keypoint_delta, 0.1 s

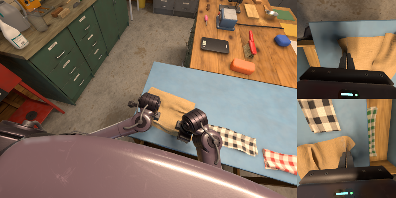R 164 605 166, 2 100 6, -38 7 -92, 2. L 10 606 236, 2 100 6, 38 -7 92, 2. Base. Camera 1517, 0 86 52, 100 0 0

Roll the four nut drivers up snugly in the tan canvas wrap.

R499484498505497515502501507 L499484498505498515502501507 B500500500
